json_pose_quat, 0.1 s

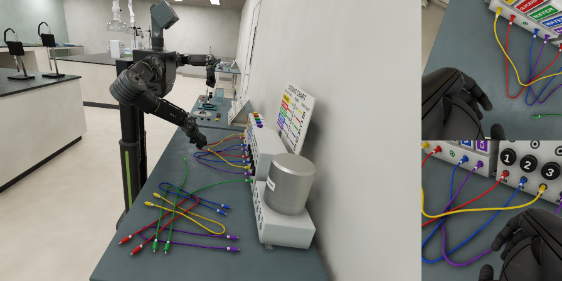R 320 -238 134, -27 49 -83, 96 13 -23, 10, tips 14 23 90, 15 56 92, 5 37 63, -8 34 55, -18 33 50. L 331 240 366, -27 -91 -32, -43 -18 88, 10, tips 15 -23 91, 14 -56 92, 5 -36 62, -9 -34 55, -18 -33 50. Base. Camera 414 -1264 628, -2 91 -41, 99 6 9
{"right": {"position": [0.320, -0.238, 0.134], "rotation": [0.277, -0.652, -0.701, -0.090], "gripper": 0.010, "thumb": [0.014, 0.023, 0.090], "index": [0.015, 0.056, 0.092], "middle": [0.005, 0.037, 0.063], "ring": [-0.008, 0.034, 0.055], "little": [-0.018, 0.033, 0.050]}, "left": {"position": [0.331, 0.240, 0.366], "rotation": [0.582, 0.769, -0.263, 0.024], "gripper": 0.010, "thumb": [0.015, -0.023, 0.091], "index": [0.014, -0.056, 0.092], "middle": [0.005, -0.036, 0.062], "ring": [-0.009, -0.034, 0.055], "little": [-0.018, -0.033, 0.050]}, "base": [0.000, 0.000, 0.000]}

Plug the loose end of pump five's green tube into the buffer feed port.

{"right": {"position": [0.292, -0.228, 0.093], "rotation": [0.218, -0.604, -0.757, -0.120], "index": [0.014, 0.056, 0.092]}, "left": {"thumb": [0.015, -0.023, 0.090], "little": [-0.017, -0.033, 0.049]}}
